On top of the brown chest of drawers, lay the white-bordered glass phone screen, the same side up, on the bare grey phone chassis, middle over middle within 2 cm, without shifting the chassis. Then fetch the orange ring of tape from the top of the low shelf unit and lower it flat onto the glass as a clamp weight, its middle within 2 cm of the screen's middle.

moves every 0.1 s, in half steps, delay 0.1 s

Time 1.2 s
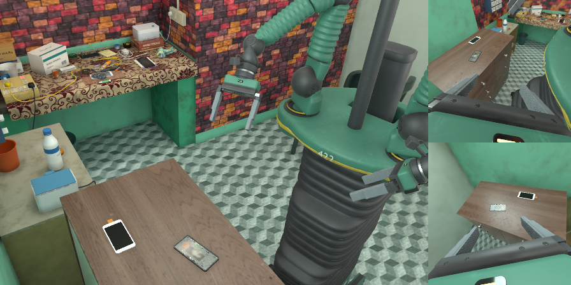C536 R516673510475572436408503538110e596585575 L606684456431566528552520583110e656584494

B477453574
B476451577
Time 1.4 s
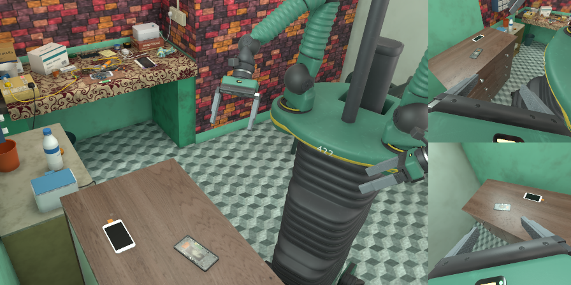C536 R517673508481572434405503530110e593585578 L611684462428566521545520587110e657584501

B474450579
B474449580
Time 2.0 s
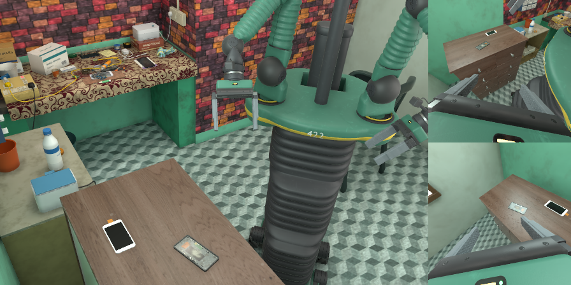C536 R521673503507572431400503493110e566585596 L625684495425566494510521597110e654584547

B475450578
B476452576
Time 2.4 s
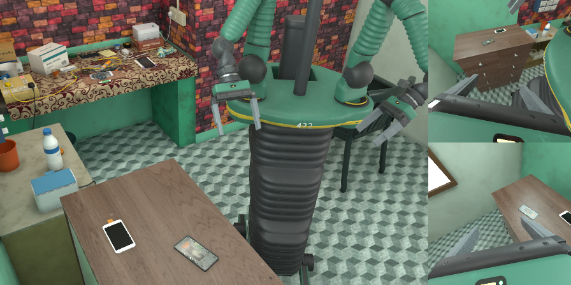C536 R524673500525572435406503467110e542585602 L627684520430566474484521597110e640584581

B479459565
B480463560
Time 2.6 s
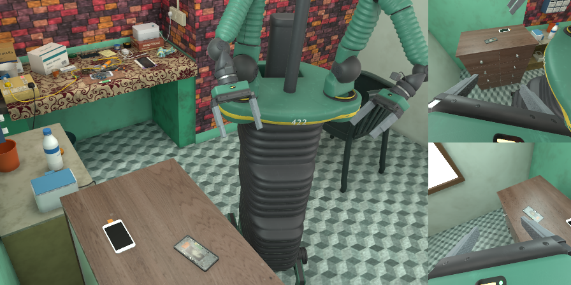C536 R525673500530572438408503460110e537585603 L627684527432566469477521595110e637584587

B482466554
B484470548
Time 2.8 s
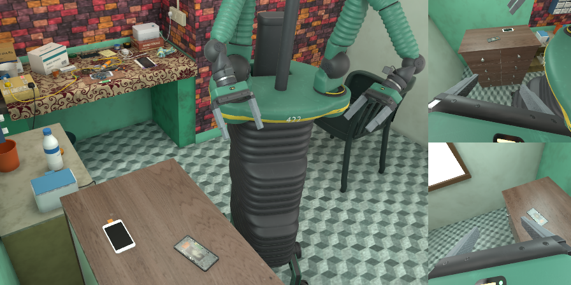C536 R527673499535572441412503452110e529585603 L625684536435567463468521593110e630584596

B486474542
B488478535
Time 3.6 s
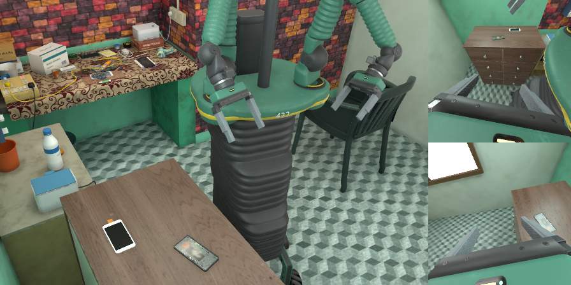C536 R529673498544572447421503439110e514585601 L621684550442567453454521586110e614584612

hold
hold
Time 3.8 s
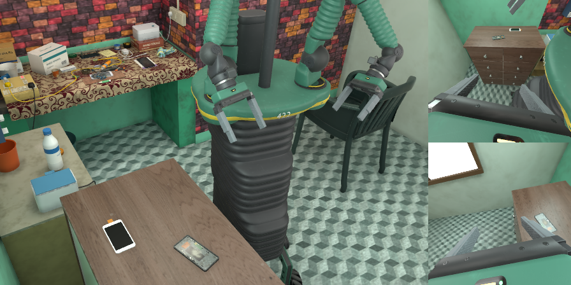C536 R530673498544572447421503439110e514585601 L622684550442567453454520586110e614584612

hold
R471514492502500501490
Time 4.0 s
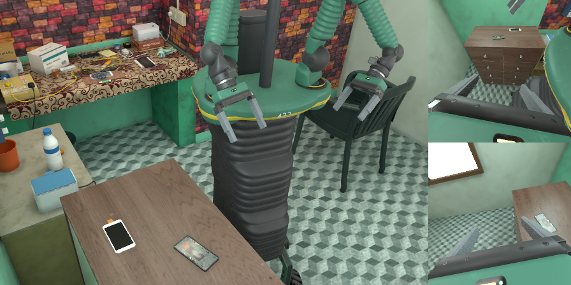C536 R530673498544572447421503439110e514585601 L622684550442567453454520586110e614584612

R444532479503502503500
R421546469505502505500
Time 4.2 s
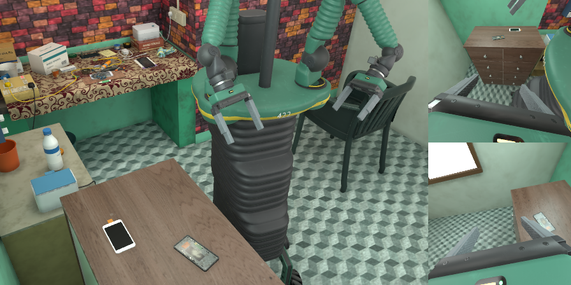C536 R525676496543573447421503439100e512584595 L622684550442567453454521586110e614584612

R410552464505502505500
R406554465507504506500
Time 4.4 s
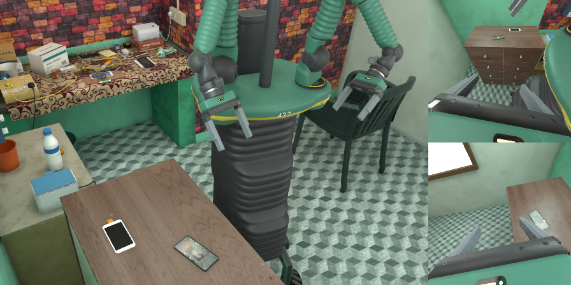C536 R518681494542575449421503439100e511583590 L622684550442567453454520586110e614584612

R406556465507504506500
R405554467505504505500
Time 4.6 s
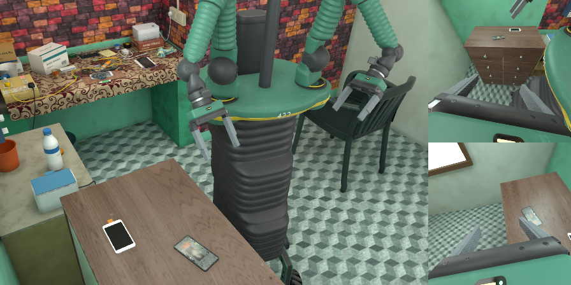C536 R505688488540577451420503440100e506584574 L622684550442567453454520586110e614584612

R405554467505504505500
R406554465504504507500
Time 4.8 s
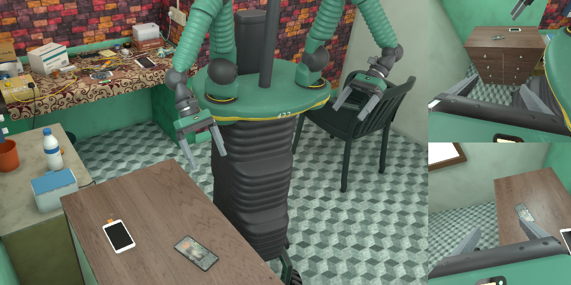C536 R496695485538579452419503441100e502587564 L621684550442567453454520586110e614584612

R406554465506504508500
R408554465506504508500
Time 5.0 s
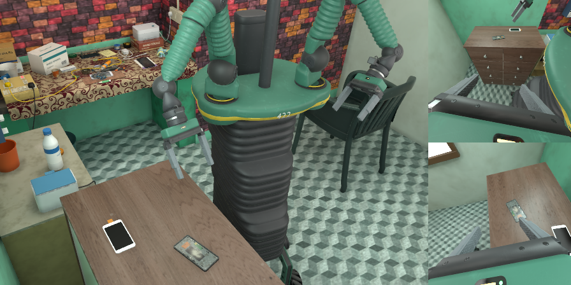C536 R488699482536580453419503442100e500589560 L621684550442567453454520586110e614584612

R408554465505504505500
R406552465505504505500
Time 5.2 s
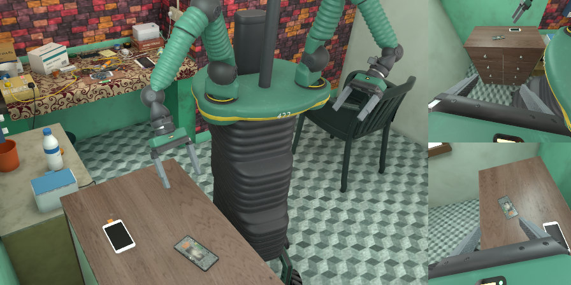C536 R478706478534583455418503442100e495593551 L621684550442567453454520586110e614584612

R406552465504504507500
R408552465504504507500
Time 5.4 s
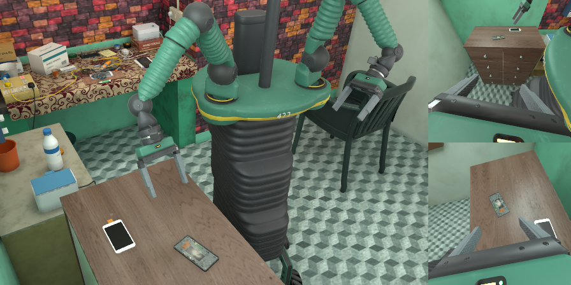C536 R466713473532585457418502443100e487602540 L621684550442567453454520586110e614584612

R408552465504504507500
R410554466504504507500
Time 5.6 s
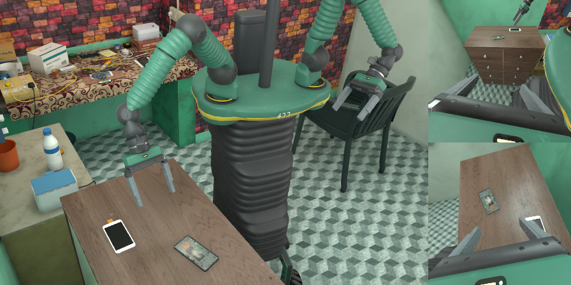C536 R458718470530586459417502444100e485606538 L621684550442567453454520586110e614584612

R410554466504504507500
R412556464504504507500
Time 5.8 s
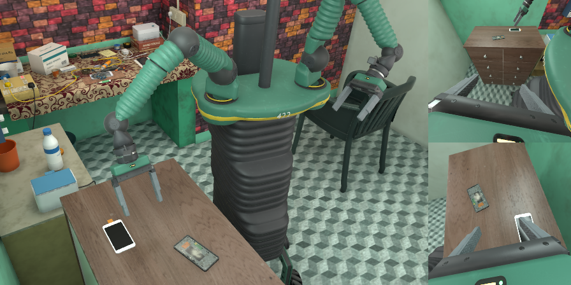C536 R448724467528587461417502445100e480614532 L621684550442567453454520586110e614584612

R418556468502504507500
R432548474501504504500
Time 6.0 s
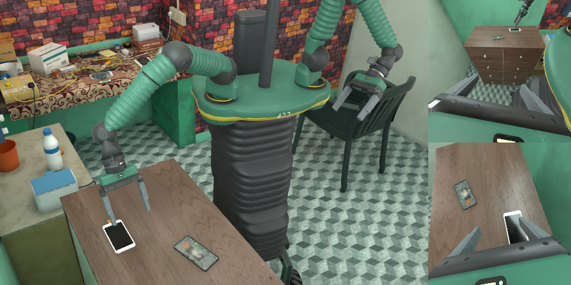C536 R437732462526589463416501445100e472628527 L621684550442567453454520587110e614584612

R451536481501504504500
R476518489
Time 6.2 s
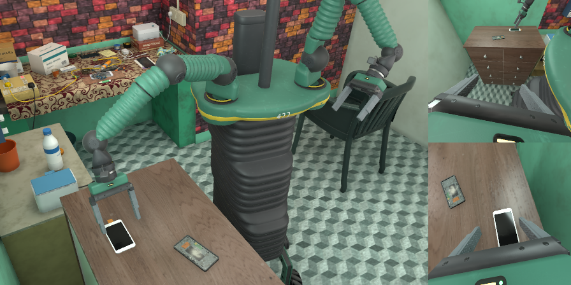C536 R432736461525590463416502446100e470633526 L621684549442567453454520587110e614584612

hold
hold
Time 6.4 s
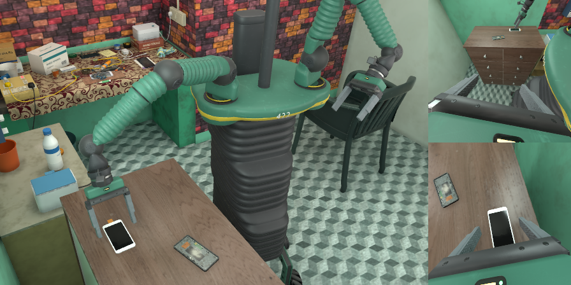C536 R430738460524590463416501446100e468637525 L621684549442567453454520587110e614584612

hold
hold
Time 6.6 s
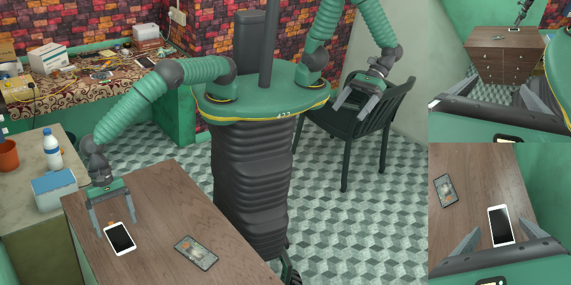C536 R430738460524590463415500447100e468637525 L621684550442567453454520587110e614584612

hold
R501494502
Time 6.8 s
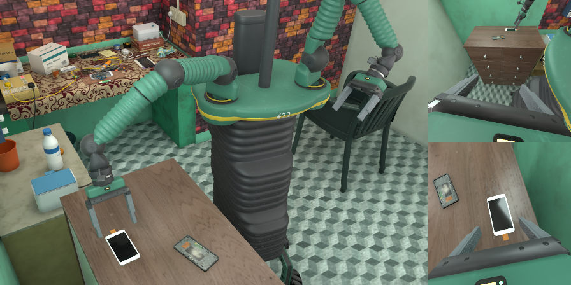C536 R430738460524590463415500447100e468637525 L621684550442567453454520587110e614584612

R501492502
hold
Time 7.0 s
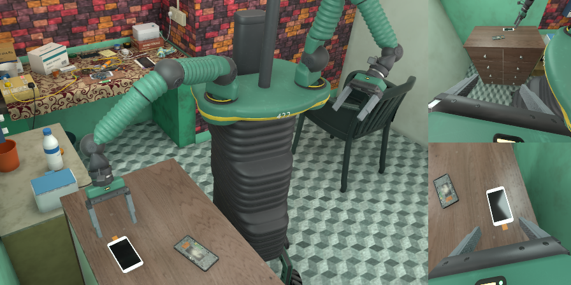C536 R430738459524590463415500447100e469636525 L621684550442567453454520587110e614584612

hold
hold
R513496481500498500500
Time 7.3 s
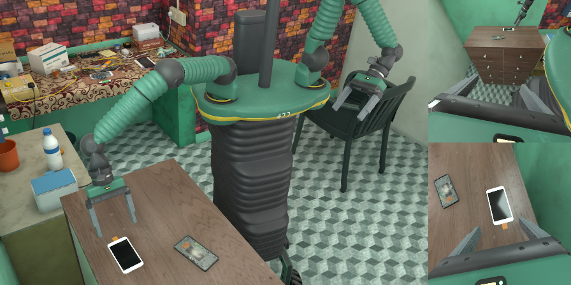C536 R431737459523590463415500447100e469636525 L621684550442567453454520587110e614584612

R526498455
R532500442500496500500
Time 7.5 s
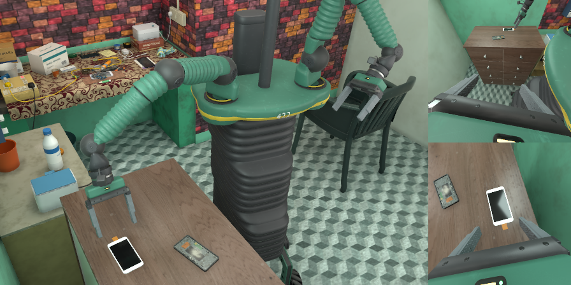C536 R431737458524590463416500446100e469637525 L621684550442567453454520587110e614584612

R530502442
R527510451498498499500
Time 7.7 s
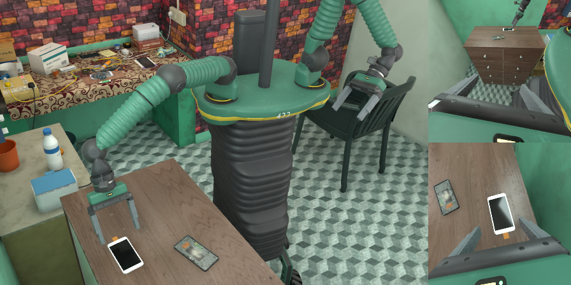C536 R435738452524590464416501445100e470641523 L621684550442567453454520587110e614584612

R522518464498498499500
R512524478498498501500
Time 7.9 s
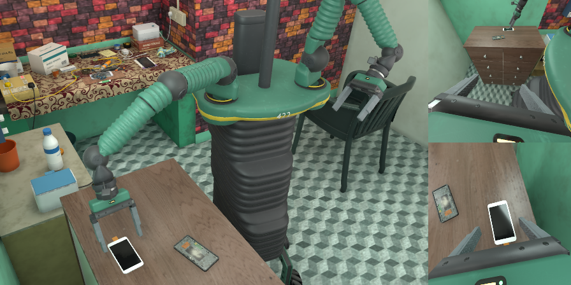C536 R437739446525590464417501444100e471645521 L621684549442567454454520587110e614584612

R504526491
R502524501
